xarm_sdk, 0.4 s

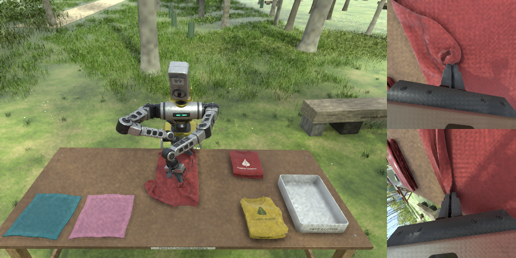R 270 56 764, 3 69 -73, -4 -73 -69, 3. L 529 -17 771, 0 30 -95, -45 -85 -27, 4. Base. Camera 1556 -31 1803, -84 7 -54, 7 100 2
right.set_servo_cartesian([269.7, 56.4, 764.4, -136.6, 0.3, -2.8])
right.set_gripper_position(24)
left.set_servo_cartesian([529.0, -17.3, 771.5, -164.0, 7.7, -25.9])
left.set_gripper_position(29)
base.move(0.0, 0.0, 0.0)

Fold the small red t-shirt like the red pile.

right.set_servo_cartesian([269.6, 56.5, 762.0, -135.7, 0.2, -2.8])
right.set_gripper_position(0)
left.set_servo_cartesian([529.1, -17.6, 765.3, -163.7, 7.8, -27.2])
left.set_gripper_position(39)
